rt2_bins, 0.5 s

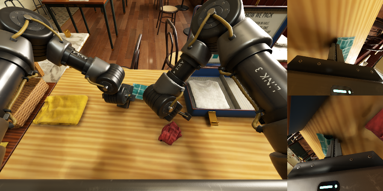R 475 -123 20, 56 -17 -81, -77 23 -59, 2. L 535 71 19, 56 -17 -81, 77 -24 59, 2. Base. Head 0 52. Camera 125 0 558, 61 0 -79, 0 -100 0

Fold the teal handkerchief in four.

0 125 128 131 129 137 127 216 122 129 132 129 136 128 220 128 128 128 128 128
